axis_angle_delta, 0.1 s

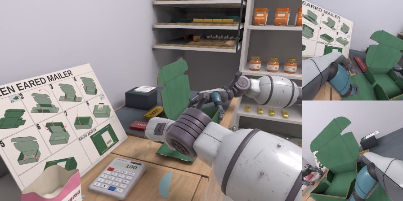R 634 -80 45, -2 90 -44, 100 2 -1, 119, tips 17 -17 149, 31 136 149, 8 133 152. L 651 219 65, -1 -78 -63, -100 2 -1, 41, tips 21 -27 153, 30 -89 154, 6 -89 154. Base. Camera 404 890 422, 41 -86 -31, -90 -43 1

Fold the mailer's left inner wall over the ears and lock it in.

right position: 0.0 0.0 -0.1; rotation: -0.16 -0.95 0.27 0.5; gripper: 11.6; thumb: -0.4 1.9 0.3; index: -0.2 -2.0 0.6; middle: 0.0 -0.7 0.1
left position: -2.3 3.4 -0.1; rotation: 0.88 0.07 -0.47 3.1; gripper: 4.2; thumb: 0.0 0.0 0.0; index: 0.0 0.0 0.0; middle: 0.0 0.1 0.0
base: 0.0 0.0 0.0
